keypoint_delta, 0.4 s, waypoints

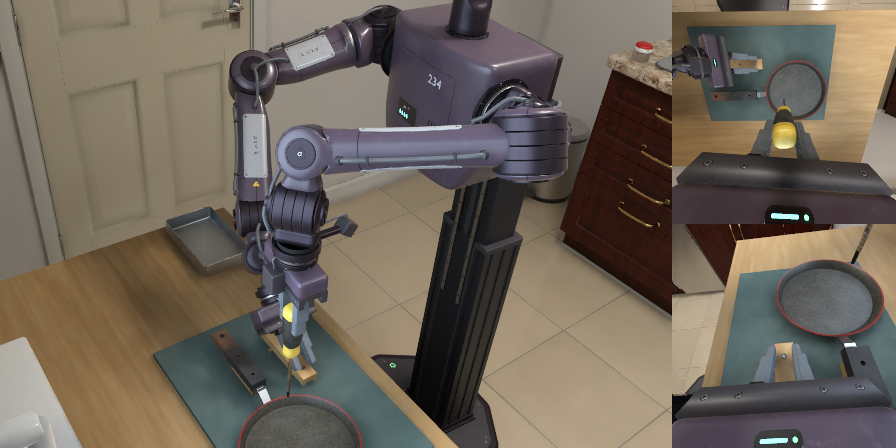R 9 987 896, 44 68 -59, -81 1 -59, 22. L -11 752 765, 0 100 0, 51 0 -86, 29. Base. Camera 1042, 4 60 80, 100 -7 0

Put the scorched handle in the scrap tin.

R460470510523500516477500484 L500500500486500524514500476 B500500500
